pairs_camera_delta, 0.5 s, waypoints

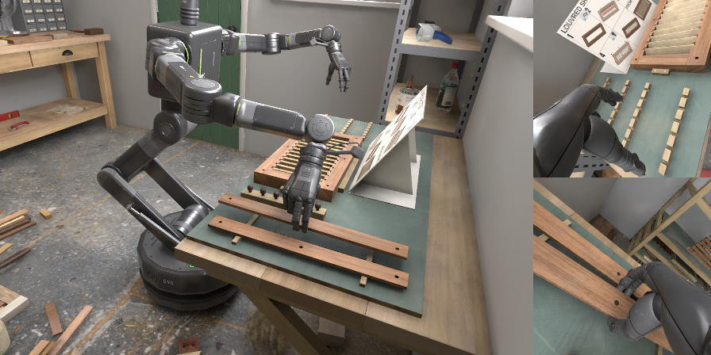R 92 107 875, -5 88 47, -38 42 -83, 39, tips 15 19 124, 24 73 125, 6 73 125, -10 40 60, -21 40 55. L 302 -402 1576, -6 88 47, -44 -44 78, 96, tips 15 12 123, 24 -106 124, 6 -106 125, -10 -40 66, -22 -39 60. Base. Camera 1333, 5 -88 -47

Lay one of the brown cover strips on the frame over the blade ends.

R: position x=-50 y=-46 z=+18 rotation rx=+1.3 ry=-18.2 rz=-9.6 grip=-15 thumb thumb_x=+2 thumb_y=+18 thumb_z=-4 index index_x=-1 index_y=-9 index_z=-2 middle middle_x=+0 middle_y=-8 middle_z=-2 ring ring_x=+0 ring_y=+1 ring_z=-4 little little_x=+0 little_y=+1 little_z=-3 | L: position x=-1 y=+0 z=+0 thumb thumb_x=+0 thumb_y=+0 thumb_z=+0 index index_x=+0 index_y=+0 index_z=+0 middle middle_x=+0 middle_y=+0 middle_z=+0 ring ring_x=+0 ring_y=+0 ring_z=-1 little little_x=+0 little_y=+0 little_z=+0 | base forward=+0 left=+0 turn_left=+0.0
